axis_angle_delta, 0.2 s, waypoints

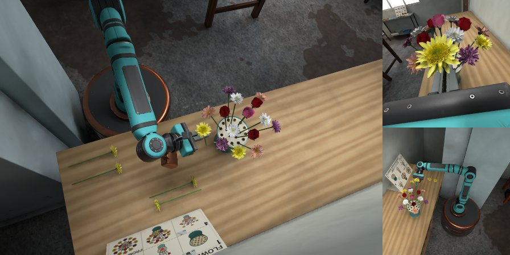R 635 107 1104, 12 93 -35, 99 -11 5, 4. Base. Camera 832 -184 1968, -26 28 -92, 51 85 11

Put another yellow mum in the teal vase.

position: -1.0 3.6 0.7; rotation: 0.99 -0.09 0.11 13.2; gripper: 0.6
base: 0.0 0.0 0.0
